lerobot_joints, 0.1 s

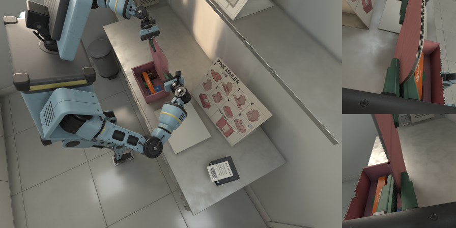R joints 62 33 -47 88 -64 58 -69, 513 -48 178, 0 96 -27, 100 0 -2, 8. L joints 105 48 -94 94 -45 49 -67, 520 111 220, -1 -81 -58, -100 1 1, 3. Torso joints 453. Base. Camera 235 -677 1071, 19 39 -90, 90 -44 0
{"right_j1.pos": 62.0, "right_j2.pos": 32.9, "right_j3.pos": -47.0, "right_j4.pos": 88.1, "right_j5.pos": -64.0, "right_j6.pos": 57.7, "right_j7.pos": -69.2, "right_grip.pos": 7, "left_j1.pos": 104.6, "left_j2.pos": 47.8, "left_j3.pos": -94.3, "left_j4.pos": 93.7, "left_j5.pos": -45.5, "left_j6.pos": 48.8, "left_j7.pos": -66.7, "left_grip.pos": 2, "t1.pos": 453.1, "forward.pos": 0.0, "left.pos": 0.0, "turn_left.pos": 0.0}

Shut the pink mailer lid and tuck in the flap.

{"right_j1.pos": 62.7, "right_j2.pos": 32.1, "right_j3.pos": -46.9, "right_j4.pos": 86.4, "right_j5.pos": -63.9, "right_j6.pos": 57.8, "right_j7.pos": -69.2, "right_grip.pos": 0, "left_j1.pos": 104.9, "left_j2.pos": 48.2, "left_j3.pos": -94.8, "left_j4.pos": 94.7, "left_j5.pos": -46.5, "left_j6.pos": 47.1, "left_j7.pos": -65.6, "left_grip.pos": 0, "t1.pos": 453.1, "forward.pos": -0.1, "left.pos": 0.1, "turn_left.pos": 0.0}
